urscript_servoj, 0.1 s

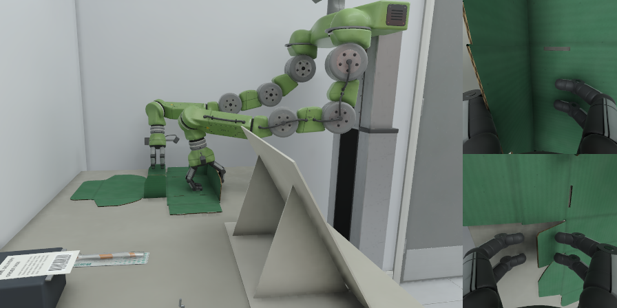R joints 5 50 14 28 158 114 47, 677 -181 20, 0 28 -96, -2 96 28, 43, tips 19 -30 131, 18 29 131, -18 30 130, -18 -30 131. L joints -17 4 67 25 130 141 -36, 490 52 7, -23 -1 -97, 97 0 -23, 43, tips 19 29 130, 18 -30 131, -18 -30 131, -18 30 130. Torso joints 634. Base. Camera 605 1213 364, -16 -97 -20, -99 16 1
servoj([0.0870, 0.8688, 0.2407, 0.4878, 2.7635, 1.9886, 0.8156]) # right
rq_move(168) # right
set_thumb([0.019, -0.030, 0.131]) # right
set_index([0.018, 0.029, 0.131]) # right
set_middle([-0.018, 0.030, 0.130]) # right
set_ring([-0.018, -0.030, 0.131]) # right
servoj([-0.2955, 0.0738, 1.1685, 0.4403, 2.2737, 2.4527, -0.6341]) # left
rq_move(169) # left
set_thumb([0.019, 0.029, 0.130]) # left
set_index([0.018, -0.030, 0.131]) # left
set_middle([-0.018, -0.030, 0.131]) # left
set_ring([-0.018, 0.030, 0.130]) # left
set_torso([0.634])
set_base([0.000, 0.000, 0.0000])

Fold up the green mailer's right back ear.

servoj([0.0455, 0.9052, 0.1889, 0.4688, 2.7611, 1.9269, 0.8696]) # right
rq_move(167) # right
set_thumb([0.019, -0.030, 0.132]) # right
set_index([0.018, 0.030, 0.131]) # right
set_middle([-0.018, 0.029, 0.131]) # right
servoj([-0.2944, 0.1307, 1.0903, 0.3863, 2.2847, 2.4492, -0.6363]) # left
rq_move(174) # left
set_thumb([0.019, 0.032, 0.132]) # left
set_index([0.018, -0.025, 0.130]) # left
set_middle([-0.018, -0.028, 0.130]) # left
set_ring([-0.018, 0.039, 0.137]) # left
set_torso([0.633])
set_base([0.000, 0.000, 0.0001])
